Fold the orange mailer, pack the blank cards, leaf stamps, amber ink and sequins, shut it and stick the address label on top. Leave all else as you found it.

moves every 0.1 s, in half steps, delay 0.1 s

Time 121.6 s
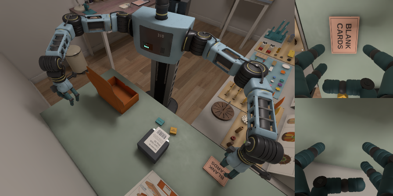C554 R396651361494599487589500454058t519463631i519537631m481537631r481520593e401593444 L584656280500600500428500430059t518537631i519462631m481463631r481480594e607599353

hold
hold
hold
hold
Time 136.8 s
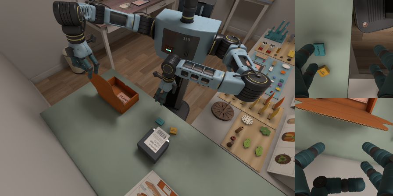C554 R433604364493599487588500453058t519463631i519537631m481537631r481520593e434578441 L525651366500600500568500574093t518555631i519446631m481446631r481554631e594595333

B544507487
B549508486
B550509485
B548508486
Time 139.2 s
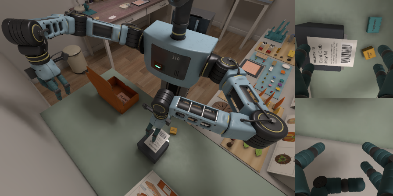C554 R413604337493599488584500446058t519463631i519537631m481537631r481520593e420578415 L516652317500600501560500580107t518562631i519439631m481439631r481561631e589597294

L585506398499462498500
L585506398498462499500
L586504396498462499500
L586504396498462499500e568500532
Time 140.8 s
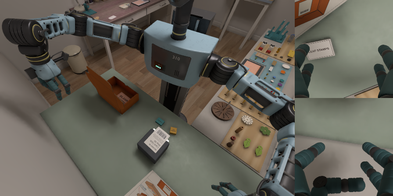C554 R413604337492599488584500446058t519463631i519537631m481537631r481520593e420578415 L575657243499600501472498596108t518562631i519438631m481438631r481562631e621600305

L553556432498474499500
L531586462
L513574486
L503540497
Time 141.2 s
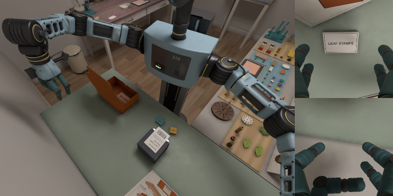C554 R413604337492599488584500446058t519463631i519537631m481537631r481520593e420577415 L586666230499600502456498590108t518562631i519438631m481438631r481562631e614603301

hold
hold
hold
hold
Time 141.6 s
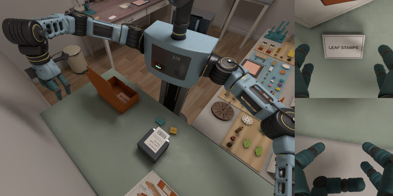C554 R413604337492599488584500446058t519463631i519537631m481537631r481520593e420577415 L587671229500600501456499590108t518562631i519438631m481438631r481562631e614604300

hold
L497498503
hold
L497496503
hold
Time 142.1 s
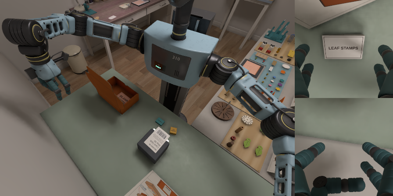C554 R413604337492599488584500446058t519463631i519537631m481537631r481520593e420577415 L586671229500600500456500590108t518562631i519438631m481438631r481562631e613604300

hold
L499498504
hold
L501514504
L501544502
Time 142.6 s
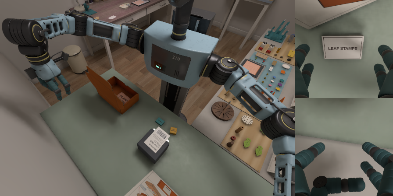C554 R413604337492599488584500446058t519463631i519537631m481537631r481520593e420577415 L586671230500600500456500590108t518562631i519438631m481438631r481562631e614604300

L501564502
L501566502
L502548501
hold
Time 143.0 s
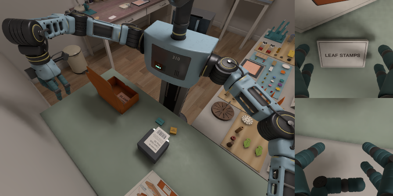C554 R413604337492599488584500446058t519463631i519537631m481537631r481520593e420577415 L586680229500600501456499590108t518562631i519438631m481438631r481562631e612607300

L501506502
hold
hold
Lt500495500i500504500m500504500r500496500
Lt500488500i500512500m500511500r500489500
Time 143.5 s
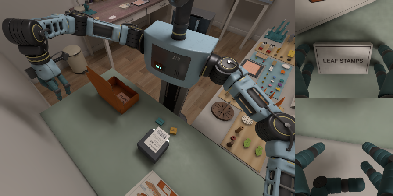C554 R413604337492599488584500446058t519463631i519537631m481537631r481520593e420577415 L586683229500600500456500590108t518562631i519438631m481438631r481562631e611609300

Lt500488500m500511500r500489500
Lt500489500i500511500m500511500r500490500
Lt500495500i500504500m500504500r500492500
Lt500498500i500502500m500501500r500499500
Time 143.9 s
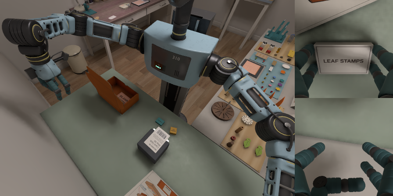C554 R413604337492599488584500446058t519463631i519537631m481537631r481520593e420577415 L586683229500600500456500590087t518551631i519448631m481448631r481552632e611609300

Lt500494501i500509501m500509501r500494501
Lt500490501i500517501m500517501r500487501
Lt500487501i500520501m500520501r500483501
L501492504
L501482504m500518501
L499462502
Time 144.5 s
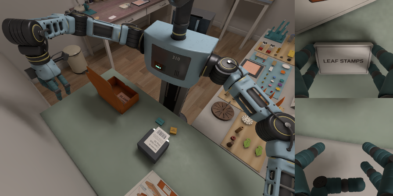C554 R413604337492599488584500446058t519463631i519537631m481537631r481520593e420577415 L586683229500600500456500590085t518550631i519449631m481449631r481550632e611608300

L499444502
L499428502
L501424504
L501442504
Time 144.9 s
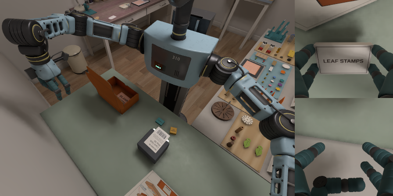C554 R413604337492599488584500446058t519463631i519537631m481537631r481520593e420577415 L586673229500600500456500590085t518550631i519449631m481449631r481550632e613606300

hold
hold
hold
hold
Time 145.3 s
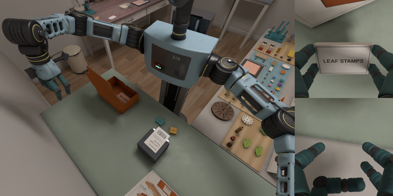C554 R413604337492599488584500446058t519463631i519537631m481537631r481520593e420577415 L586668229500600500456500590085t518550631i519449631m481449631r481550632e614604301

hold
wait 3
L501454502
L501416504
L501420504
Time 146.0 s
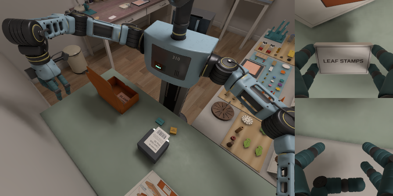C554 R413604337492599488584500446058t519463631i519537631m481537631r481520593e420578415 L586666229500600500456499590085t518550631i519449631m481449631r481550632e614603301

L499456504
hold
hold
hold
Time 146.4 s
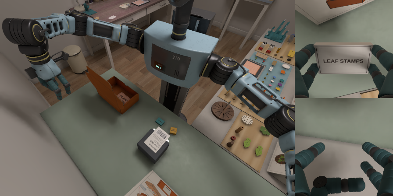C554 R413604337492599488584500446058t519463631i519537631m481537631r481520593e420577415 L586656230500600500456500590085t518550631i519449631m481449631r481550632e615600301

hold
B496496499
B489489496
B481481493
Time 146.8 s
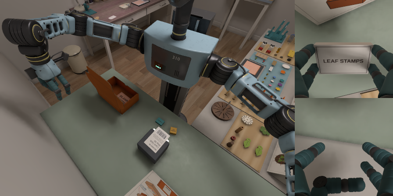C554 R413604337492599489584500446058t519463631i519537631m481537631r481520593e420577416 L586657230500600501456499590085t518550631i519449631m481449631r481550632e615600302

B474475490
B467468487
B462462485
B457458484
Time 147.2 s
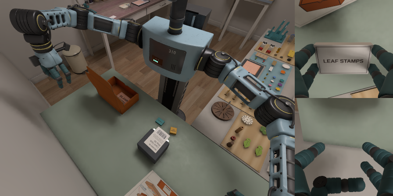C554 R408604356492599489583500444058t519463631i519537631m481537631r481520593e418578434 L578656243500600500459499591085t518550631i519449631m481449631r481550632e609600314

B454455482
B451453481
B450451481
B450452481
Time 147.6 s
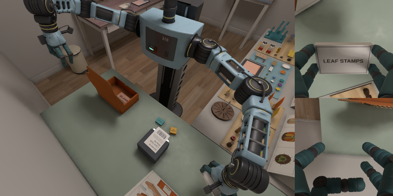C554 R401604389492599489580500440058t519463631i519537631m481537631r481520593e414577466 L564656268500600501463499593085t518550631i519449631m481449631r481550632e599600337

B452453482
B456457483
B460460485
B465466486
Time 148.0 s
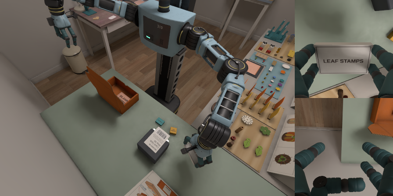C554 R395604425491599489577500436058t519463631i519537631m481537631r481520593e412577500 L552656295500600500468500595085t518550631i519449631m481449631r481550632e589600362

B471471489
B478478491
B485485494
hold
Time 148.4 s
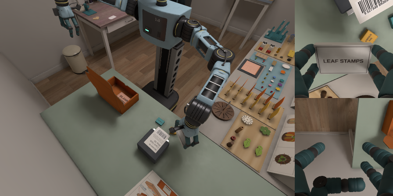C554 R391604448491599489574500433058t519463631i519537631m481537631r481520593e412578522 L544656313500600500472500596085t518550631i519449631m481449631r481550632e584600378

hold
hold
hold
hold
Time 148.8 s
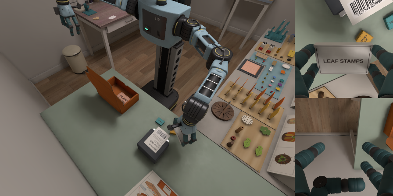C554 R391604449491599490574500433058t519463631i519537631m481537631r481520593e412578525 L543657314500600501472499596085t518550631i519449631m481449631r481550632e583600380

hold
hold
hold
hold
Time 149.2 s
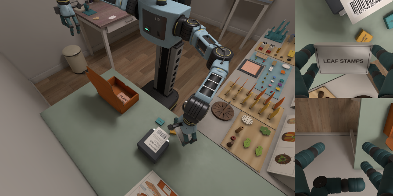C554 R391604450491599490574500433058t519463631i519537631m481537631r481520593e412577525 L543656314500600500472500596085t518550631i519449631m481449631r481550632e584600380

hold
hold
hold
L469498538500514500500
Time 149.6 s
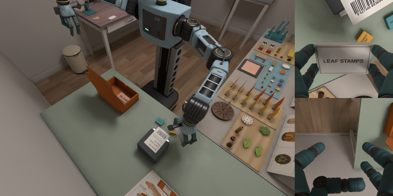C554 R391604450491599490574500433058t519463631i519537631m481537631r481520593e412577525 L543656314500600500472499596085t518550631i519449631m481449631r481550632e584600380

L440500572500530500500
L417502599500540500500
L414500604500544500500
L410500606500544500500
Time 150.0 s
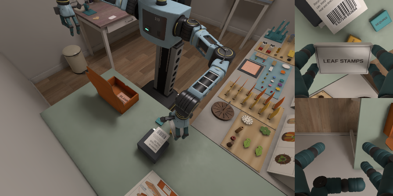C554 R391604450491599490574500433058t519463631i519537631m481537631r481520593e412577525 L535657323500600500486500599085t518550631i519449631m481449631r481550632e587601381

L409502604502544501500
L406502600502542501500
L403502595502542501500
L397502591501538502500e445496483
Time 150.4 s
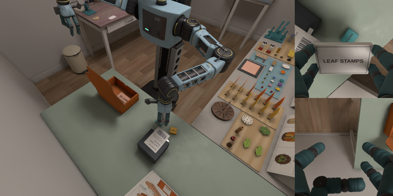C554 R391604450491599490574500433058t519463631i519537631m481537631r481520593e412577525 L519657341500600500512500599085t518550631i519449631m481449631r481550632e585601380

L394502587501536502500e430496481
L391500584500532500500e420496484
L390500580500532500500e411500487
L389500576501532502500e402502491
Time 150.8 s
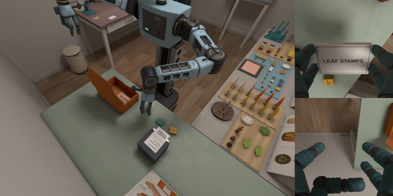C554 R391604450491599490574500433058t519463631i519537631m481537631r481520593e412577525 L501658356500600500534500594085t518550631i519449631m481449631r481550632e574601377

L388502574502532501500e399502496
L390502572501532502500e393500506
L390500574501532502500
L388500574501532502500
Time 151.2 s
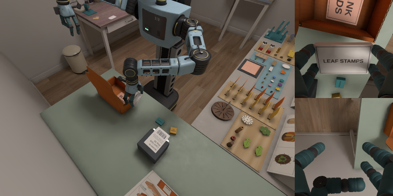C554 R391604450491599490574500433058t519463631i519537631m481537631r481520593e412577525 L481658369501600500552500586085t518550631i519449631m481449631r481550632e557601377

L396500570501530502500
L429500548
L466500525499510502500
hold
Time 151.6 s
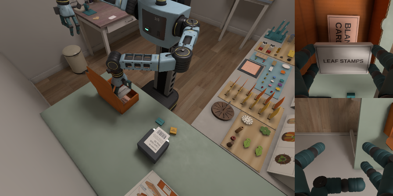C554 R391604450491599490574500433058t519463631i519537631m481537631r481520593e412578525 L462658381501600500566499575085t518550631i519449631m481449631r481550632e539601381

hold
hold
hold
hold
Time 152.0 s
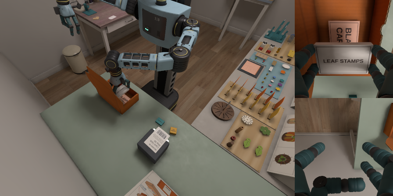C554 R391604450491599490574500433058t519463631i519537631m481537631r481520593e412578525 L461658382500600500567500574085t518550631i519449631m481449631r481550632e538601381

L504498499
hold
L503498497
hold
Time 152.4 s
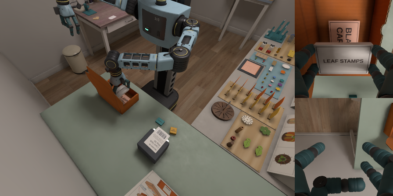C554 R391604450491599490574500433058t519463631i519537631m481537631r481520593e412578525 L461658382500600500567500574085t518550631i519449631m481449631r481550632e538601381

hold
L502500501
hold
L505518503
L505550503500502500500
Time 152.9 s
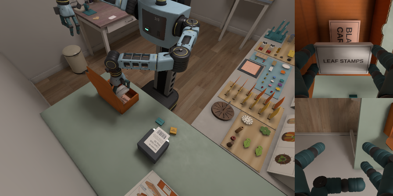C554 R391604450491599490574500433058t519463631i519537631m481537631r481520593e412578525 L461658382500600500567500574085t518550631i519449631m481449631r481550632e538601381

L505578503
L502590501
L502582501
L502564501
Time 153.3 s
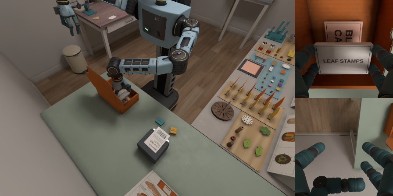C554 R391604450491599490574500433058t519463631i519537631m481537631r481520593e412578525 L461670382500600500567500574085t518550631i519449631m481449631r481550632e538606381

L503540503
L502518501
hold
hold
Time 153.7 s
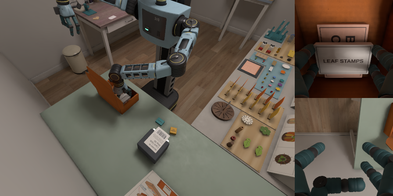C554 R391604450491599490574500433058t519463631i519537631m481537631r481520593e412578525 L461679382500600500567500574085t518550631i519449631m481449631r481550632e537610382

hold
Lt500494501i500510501m500509501r500492501
Lt500499500i500500501m500500501r500499500
Lt500502500i500498500m500498500r500502500
Lt500504500i500496500m500496500r500504500
Lt500509500i500493500m500493500r500509500
Lt500508500m500493500r500509500
Lt500505500i500496500m500496500r500505500
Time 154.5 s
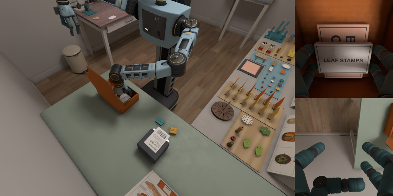C554 R391604450491599490574500433058t519463631i519537631m481537631r481520593e412578525 L461679382500600500567500574094t518554631i519444631m481445632r481554632e537610382

hold
Li500501500
hold
L502476501
L502432501
L508398498500496500500
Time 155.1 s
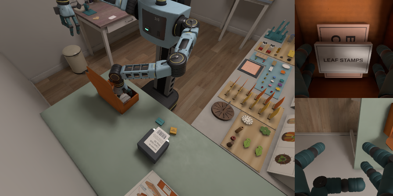C554 R391604450491599490574500433058t519463631i519537631m481537631r481520593e412578525 L461678382500600500567500574102t518559631i519441631m481440631r481560632e537610382

L515386494500492500500
L527410486500476500500
L539444478500458500500
L552476470502442499500
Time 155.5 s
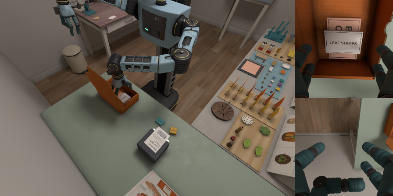C554 R391604450491599490574500433058t519463631i519537631m481537631r481520593e412578525 L463661381499600500563501577102t518559631i519441631m481440631r481560632e541602380

L559490466502434499500
L562496463502432499500
L562498463499432498500
L562500463499432498500e552496491
